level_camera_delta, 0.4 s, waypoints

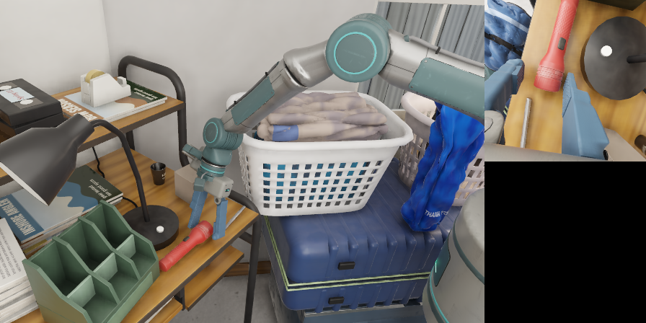R -86 654 728, -25 93 -28, -81 -5 58, 66. Camera 685, 3 53 85, 100 -6 0

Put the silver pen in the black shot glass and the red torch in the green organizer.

R504511497500500500500
